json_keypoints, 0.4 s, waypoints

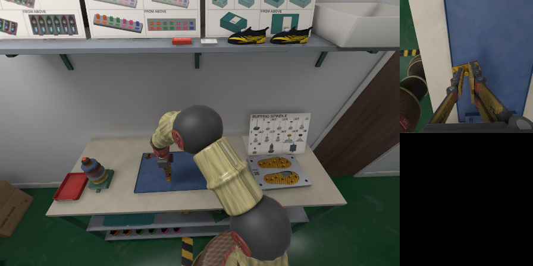R 567 204 130, 1 1 -100, 97 -25 1, 10. Base. Camera 55 171 950, 67 -21 -71, -30 -95 0
{"arm": {"points": [566.0, 202.1, 249.7, 552.5, 207.4, 129.6, 581.6, 199.8, 129.8]}, "base": [0.0, 0.0, 0.000]}

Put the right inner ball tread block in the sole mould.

{"arm": {"points": [530.0, 47.0, 254.7, 516.8, 46.3, 134.7, 543.4, 48.0, 134.8]}, "base": [0.2, 0.1, 0.000]}
